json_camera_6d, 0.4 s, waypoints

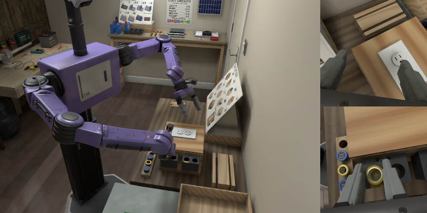R 26 211 1142, 10 37 92, 98 10 -15, 30. L 163 25 1268, 42 91 0, -76 35 -55, 83. Base. Camera 934, 1 -84 -54
{"right": {"position": [0.026, 0.211, 1.142], "rotation": [0.151, -0.924, 0.352, 0.983, 0.104, -0.150], "gripper": 0.030}, "left": {"position": [0.163, 0.025, 1.268], "rotation": [0.505, -0.230, -0.832, -0.757, 0.345, -0.555], "gripper": 0.083}, "base": [0.000, 0.000, 0.000]}

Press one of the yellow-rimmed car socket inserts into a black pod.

{"right": {"position": [0.026, 0.208, 1.140], "rotation": [0.154, -0.921, 0.358, 0.983, 0.108, -0.145], "gripper": 0.000}, "left": {"position": [0.165, 0.025, 1.268], "rotation": [0.505, -0.229, -0.832, -0.757, 0.345, -0.555], "gripper": 0.083}, "base": [0.000, 0.000, 0.000]}
